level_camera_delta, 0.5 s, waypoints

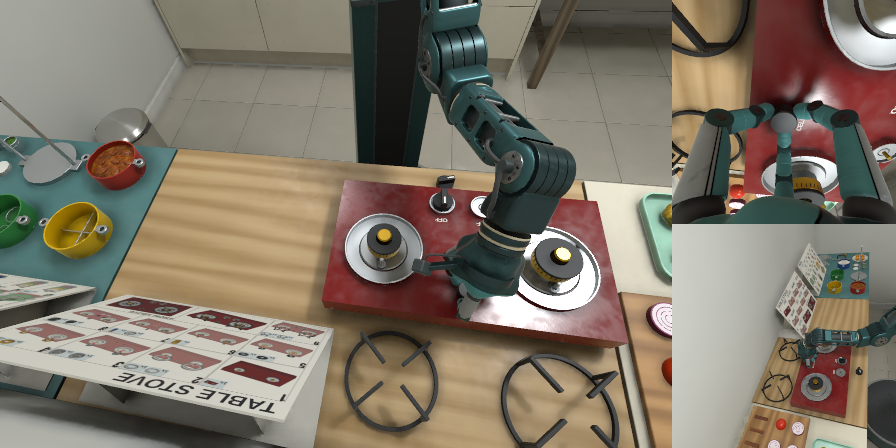R 171 577 194, 0 100 0, 45 0 89, 27, tips 0 -22 151, 19 11 151, -19 11 151. Base. Camera 654, -7 87 49, 100 8 0

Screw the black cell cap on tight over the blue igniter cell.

R500500499500614500485t500508497i489493495m512493495 B500500500
